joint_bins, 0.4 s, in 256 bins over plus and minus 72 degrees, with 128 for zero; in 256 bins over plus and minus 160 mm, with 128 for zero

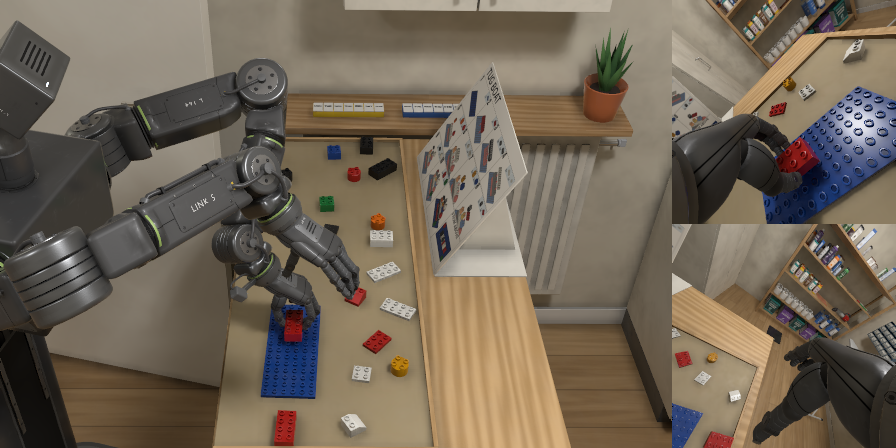R joints 131 19 -110 95 92 -71 75, 537 -10 331, 0 0 -100, 100 0 0, 81, tips 13 -10 103, 18 89 104, 3 90 105, -11 90 102, -24 88 86. L joints 107 39 -133 131 41 -72 120, 445 153 49, 0 0 -100, -97 -23 0, 27, tips 13 -18 104, 19 -58 105, 5 -58 105, -9 -36 47, -18 -35 43. Torso joints 724. Base. Camera 772 -877 1172, -18 75 -64, 97 25 1

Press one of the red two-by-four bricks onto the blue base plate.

128 128 128 128 128 128 128 255 128 128 128 128 128 128 128 128 128 128 128 128 128 128 128 125 127 127 127 124 129 128 39 128 128 128 128 128 128 128 128 128 128 128 128 128 128 128 128 128 128 128
